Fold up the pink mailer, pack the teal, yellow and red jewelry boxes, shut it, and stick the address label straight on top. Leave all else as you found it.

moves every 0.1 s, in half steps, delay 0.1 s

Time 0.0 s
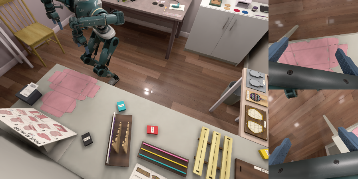C556 R337681533499600500570501429110e292637592 L401689468500600500569500428110e470641497

hold
R500494500 L500494500
R500482500e500482500 L500482500e500482500
R500466500e500464500 L500466500e500464500
R500454500e500456500 L500454500e500456500
R500450500e502456500 L500450500e500454502
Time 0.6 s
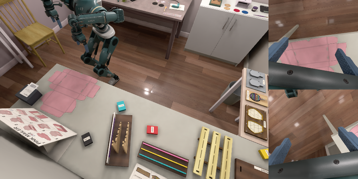C556 R337674533499600500570501429110e292630592 L401682468500600500569500428110e470634497

R500454500e502458500 L500454500e500456502
R500458500e500460500 L500458500e500460500
R500462500e500460500 L500462500e500462500
R500468500e498462500 L500468500e500464498
R500478500e496470499 L500478500e503472496
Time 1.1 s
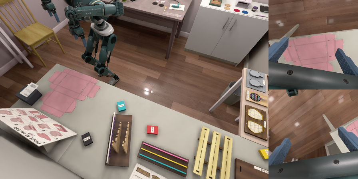C556 R337663533499600500570501429110e292621592 L401671468500600500569500428110e470625498

Le502486498
hold
hold
L500498500
hold
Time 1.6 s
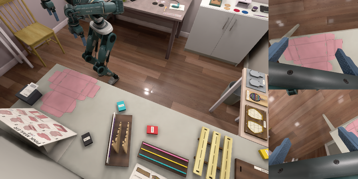C556 R337661533499600500570501429110e292617592 L401669468500600500569500428110e470621497

R500500500
B502504503
B505509507
B507514510
B509519513
B511523516
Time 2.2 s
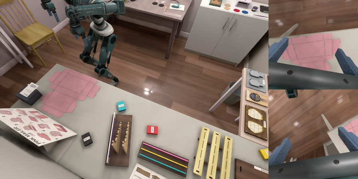C556 R340661527499600500572501430110e294617583 L405669464500600500571500430110e475621493

B513526519
B514529522
B515532524
B516534525
B518536526
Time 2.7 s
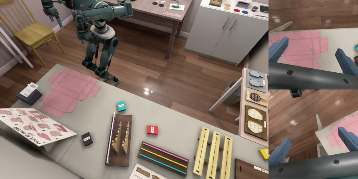C556 R352661506499600500577501436110e302617557 L422669448500600500576500436110e490621483

B518537526
B518537526
B517536526
B517535526
B516534525
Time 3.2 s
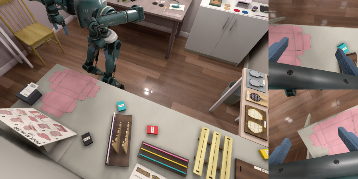C556 R370661481499600500583501445110e315617527 L445669431500600500583500444110e509621473

B515531523
B513528520
B512525518
B510521515
B508516512
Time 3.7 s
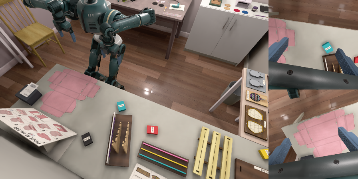C556 R386661463499600500587501451110e326617505 L465669419500600500587500451110e524621466

B506512509
B504507505
hold
hold
hold
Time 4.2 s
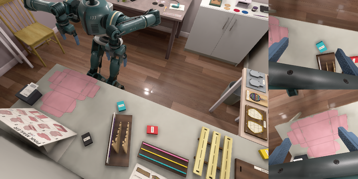C556 R390661458499600500588501453110e329617500 L471669416500600500588500452110e528621464

hold
hold
hold
hold
hold
L504504499500498502500
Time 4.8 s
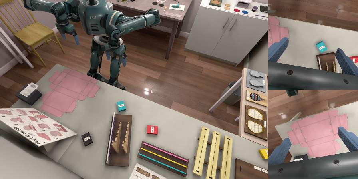C556 R390661458499600500588501453110e329617500 L470669416500600500588500452110e528621465

L509512498501492504500
L515522497505488507500
L517530495504486509500
L517538495506482511500e522546502
L513548496508480514500e522554502
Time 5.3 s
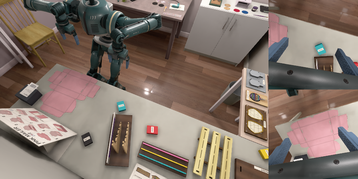C556 R390661458499600500588501453110e329617500 L474676415492600503593508463110e533630465

L505558497512478514500e521568496
L494568499513480517500e514580488
L479574502515482517500e509588485
L460578507515486515500e497590475
L444576508516490513500e486592467
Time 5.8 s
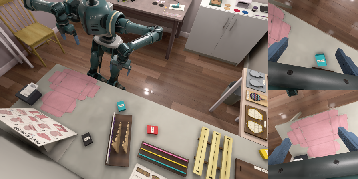C556 R390661458499600500588501453110e329617500 L470694415476596513595526483110e536653461

L436564502512494510500e476582465
L434546496507500507500e467564461
L430536495505504505500e457552455
L423532496504506501500e452542452
L417526497500508498500e444530449
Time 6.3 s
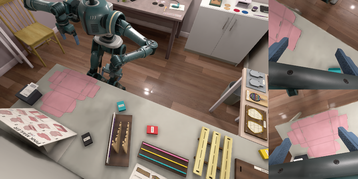C556 R390662458499600500588501453110e329617500 L453707415469593520593534486110e528668453

L415516498496510497500e440522450
L418510501493512495500e438510452
L422506502491512492500e437500454
L427500501490512490500e437490456
L435496502488512490500e438482460
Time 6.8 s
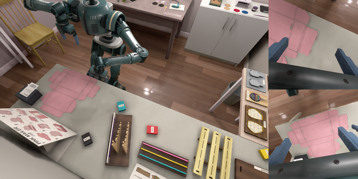C556 R390662458499600500588501453110e329617500 L429711415478596518593526473110e508672436

L445494502486512489500e447478468
L453494499485510491500e454480475
L462492499487508492500e461480480
L470494498489506492500e464478483
L478494498491504494500e476482489
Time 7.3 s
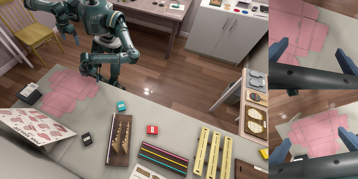C556 R390661458499600500588501453110e329617500 L416709415488599508592514462110e495666429

L484494497493504497500e483486493
hold
L498500500
L500500500500500500500
hold
hold
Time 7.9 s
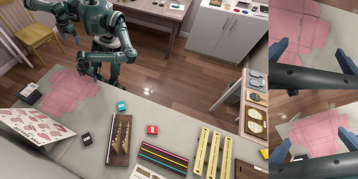C556 R390661458499600500588501453110e329617500 L414708414490599504591511460110e492665428

hold
R504500501500502498500
R510502502501504494500
R518504503502508488500
R526504505506512481500e491506502
R535502509509516475500e489506504
